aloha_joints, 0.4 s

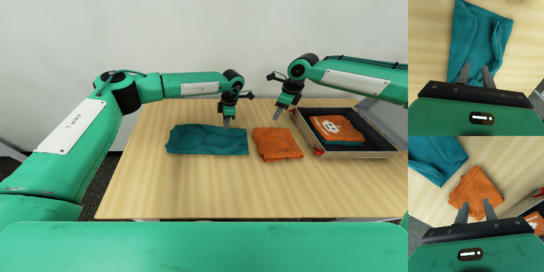R joints 106 54 -108 99 98 -84 -11, 601 -332 169, 0 0 -100, 81 -59 0, 36. L joints 91 1 -97 73 -83 85 -20, 594 -105 113, -8 0 -100, -100 2 8, 29. Torso joints 594. Base. Head 0 50. Camera 133 -2 580, 64 0 -77, 0 -100 0
[1.594, 0.026, -1.688, 1.282, -1.444, 1.486, -0.341, 0.26, 1.850, 0.948, -1.884, 1.724, 1.712, -1.463, -0.198, 0.32, 0.594, 0.000, 0.000, 0.000, 0.002, 0.874]

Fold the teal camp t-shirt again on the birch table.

[1.604, 0.168, -1.707, 1.380, -1.495, 1.454, -0.382, 0.26, 1.850, 0.948, -1.884, 1.724, 1.712, -1.463, -0.198, 0.32, 0.594, 0.000, 0.000, 0.000, 0.001, 0.874]
